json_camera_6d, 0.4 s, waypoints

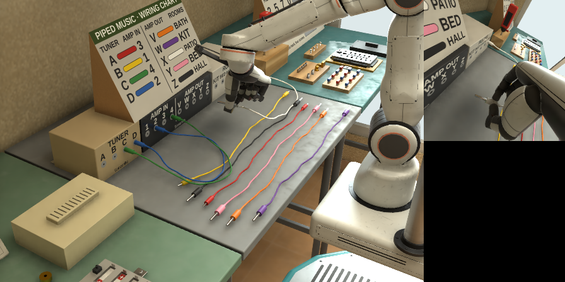R 66 -98 1566, -18 79 59, 48 -46 75, 0, tips 24 51 154, 26 80 156, 9 64 89, -15 60 80, -31 59 73. Base. Camera 800, 0 -85 -52
{"arm": {"position": [0.066, -0.098, 1.566], "rotation": [-0.858, -0.419, 0.297, 0.481, -0.456, 0.749], "gripper": 0.000, "thumb": [0.024, 0.051, 0.154], "index": [0.026, 0.080, 0.156], "middle": [0.009, 0.064, 0.089], "ring": [-0.015, 0.060, 0.080], "little": [-0.031, 0.059, 0.073]}, "base": [0.000, 0.000, 0.000]}

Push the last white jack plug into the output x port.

{"arm": {"position": [0.058, -0.093, 1.574], "rotation": [-0.833, -0.435, 0.342, 0.529, -0.443, 0.724], "gripper": 0.000, "thumb": [0.026, 0.062, 0.149], "index": [0.028, 0.068, 0.150], "middle": [0.009, 0.064, 0.089], "ring": [-0.015, 0.060, 0.080], "little": [-0.030, 0.059, 0.073]}, "base": [0.000, 0.000, 0.000]}
